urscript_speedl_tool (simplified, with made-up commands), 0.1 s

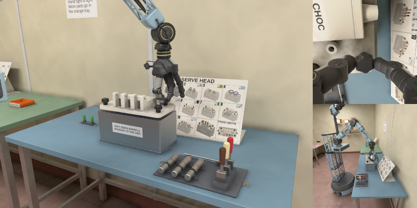R 32 275 1102, 2 100 3, 59 -4 81, 24, tips 0 -25 176, 30 95 176, 0 22 178, -30 94 176. Base. Camera 486, -1 26 96, 100 3 0

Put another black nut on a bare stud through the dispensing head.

speedl(in_tool([0.000, 0.000, 0.000, -0.02, 0.01, 1.05]), a=5)
rq_move(239)
set_thumb([0.000, 0.000, 0.000])
set_index([0.000, 0.000, 0.000])
set_middle([0.000, 0.000, 0.000])
set_ring([0.000, 0.000, 0.000])
set_base([0.000, 0.000, 0.00])
